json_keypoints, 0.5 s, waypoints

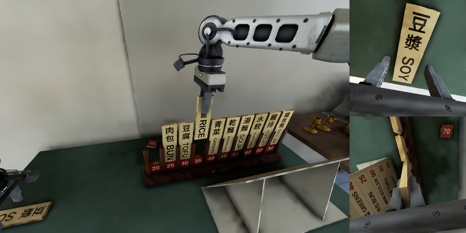R 486 -193 298, 1 1 -100, 100 -1 1, 10. L 435 436 40, 0 21 -98, -100 1 0, 66. Base. Camera 128 -19 498, 84 -18 -51, -21 -98 0
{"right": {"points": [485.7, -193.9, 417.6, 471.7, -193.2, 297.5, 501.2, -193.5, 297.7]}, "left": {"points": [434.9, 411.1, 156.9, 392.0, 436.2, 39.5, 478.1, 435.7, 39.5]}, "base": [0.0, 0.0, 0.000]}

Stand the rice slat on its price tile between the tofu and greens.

{"right": {"points": [484.9, -193.7, 381.4, 475.6, -193.0, 261.4, 495.6, -193.3, 261.5]}, "left": {"points": [434.0, 411.4, 138.5, 391.1, 436.5, 21.1, 477.2, 435.9, 21.0]}, "base": [0.1, 0.0, 0.000]}
